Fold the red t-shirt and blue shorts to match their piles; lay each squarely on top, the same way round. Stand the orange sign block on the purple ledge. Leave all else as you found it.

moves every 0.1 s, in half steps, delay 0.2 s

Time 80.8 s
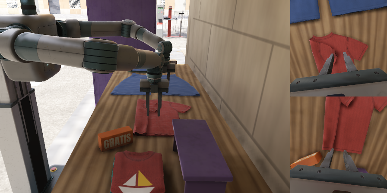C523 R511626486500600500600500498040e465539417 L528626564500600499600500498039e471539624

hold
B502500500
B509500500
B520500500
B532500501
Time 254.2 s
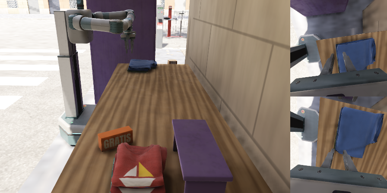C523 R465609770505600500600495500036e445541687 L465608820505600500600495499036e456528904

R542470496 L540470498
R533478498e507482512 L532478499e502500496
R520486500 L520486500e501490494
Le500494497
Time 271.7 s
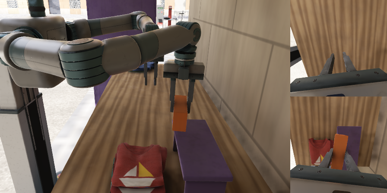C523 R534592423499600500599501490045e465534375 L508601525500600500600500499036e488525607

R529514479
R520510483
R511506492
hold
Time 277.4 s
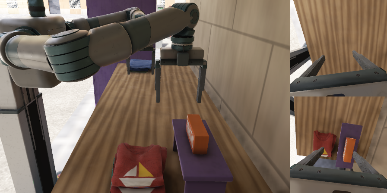C523 R526578418501600500600499499124e458529369 L494590540501600500600499499118e478520623

R365512532 L476482525501500502503
R383510529 L481486519
R406510524 L488488514
R439506515 L492492509
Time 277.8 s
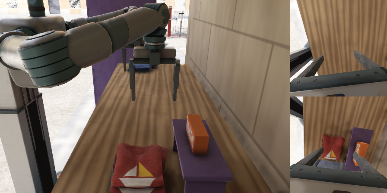C523 R505578423501600500600499499127e449529361 L490587544501600500600499499128e475519628

R466504508
hold
hold
hold
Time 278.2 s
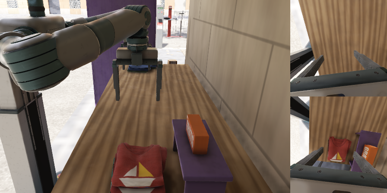C523 R494580425501600500600500499127e445530358 L489586546500600500600500499128e474518629

hold
hold
L498500501
L497500502
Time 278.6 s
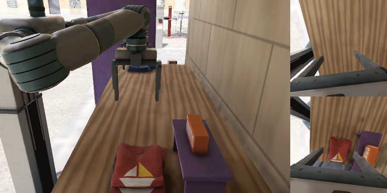C523 R493580425500600500600500499127e445530358 L489586546500600500600500499128e474518629

hold
L497500502
hold
hold
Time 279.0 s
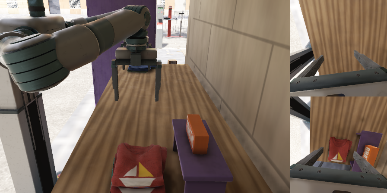C523 R493580426500600500600500499127e445530358 L488586546500600500600500499128e474518629

R498498501
hold
hold
hold
L498498501
done
